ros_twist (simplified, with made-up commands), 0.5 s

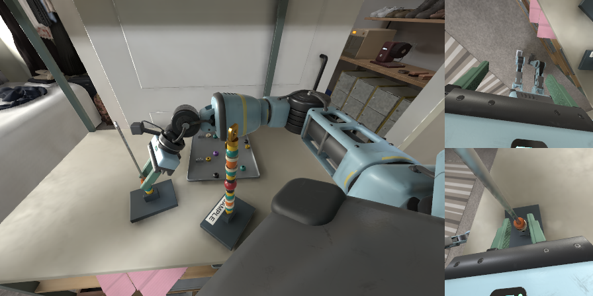R 538 -92 106, 18 66 -73, 96 -27 0, 32. L 318 181 287, 0 0 -100, 0 -100 0, 110. Base. Head -43 40. Camera 182 -57 465, 56 -52 -65, -68 -73 0

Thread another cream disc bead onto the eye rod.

right_twist: {linear: {x: 0.015, y: -0.152, z: 0.001}, angular: {x: 0.00, y: 0.00, z: -0.09}}
right_gripper: {position: 0.035}
left_twist: {linear: {x: 0.000, y: 0.000, z: 0.000}, angular: {x: 0.00, y: 0.00, z: 0.00}}
left_gripper: {position: 0.110}
cmd_vel: {linear: {x: 0.000, y: 0.000}, angular: {z: 0.000}}
head: {pan: 0.00, tilt: 0.00}
